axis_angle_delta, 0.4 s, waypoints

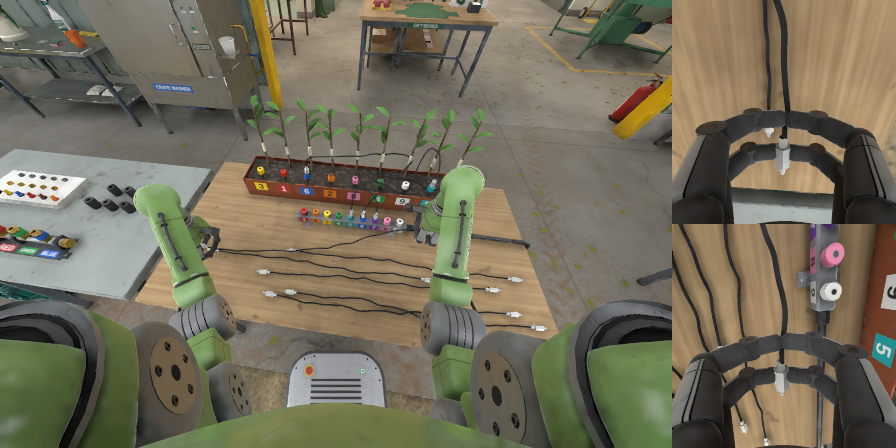R 496 -274 915, 13 3 -99, 97 -21 12, 0, tips 18 -8 131, 18 5 133, -18 9 129, -18 -14 130. L 460 414 873, 5 -2 -100, -99 13 -5, 0, tips 18 6 129, 18 -5 130, -18 -12 128, -18 10 127. Base. Head 0 55. Camera 105 1 1523, 57 0 -82, 0 -100 0

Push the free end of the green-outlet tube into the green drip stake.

right position: 5.7 1.1 7.8; rotation: 0.45 -0.72 -0.53 16.2; gripper: 0.0; thumb: 0.1 2.7 -2.6; index: 0.0 -3.8 -4.3; middle: 0.0 -3.7 -3.5; ring: 0.0 3.8 -3.2
left position: 4.5 -8.1 3.0; rotation: -0.67 -0.72 0.18 19.9; thumb: 0.0 -2.4 -2.1; index: 0.0 3.5 -3.6; middle: 0.0 3.5 -3.1; ring: 0.0 -3.4 -2.9
